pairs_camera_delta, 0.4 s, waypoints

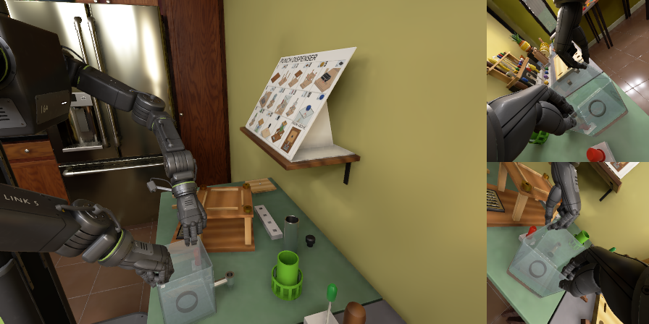R -181 249 495, 2 93 36, 90 -17 40, 0, tips 13 34 104, 20 45 105, 6 45 105, -8 34 51, -18 33 46. L -139 202 613, 2 93 36, -43 -31 85, 0, tips 13 -34 104, 20 -44 105, 5 -45 104, -8 -33 49, -18 -33 44. Base. Camera 549, -2 -93 -36

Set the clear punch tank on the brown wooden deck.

R: position x=+0 y=-2 z=+1 rotation rx=+0.0 ry=+0.0 rz=+0.2 thumb thumb_x=+2 thumb_y=+21 thumb_z=-10 index index_x=-2 index_y=-9 index_z=-4 middle middle_x=-2 middle_y=-11 middle_z=-6 ring ring_x=+0 ring_y=+1 ring_z=-2 little little_x=+0 little_y=+1 little_z=-2 | L: position x=-1 y=-1 z=+0 thumb thumb_x=+2 thumb_y=-20 thumb_z=-10 index index_x=-2 index_y=+12 index_z=-5 middle middle_x=-1 middle_y=+9 middle_z=-5 ring ring_x=+0 ring_y=-1 ring_z=-1 little little_x=+0 little_y=-1 little_z=-1 | base forward=+0 left=+0 turn_left=+0.0
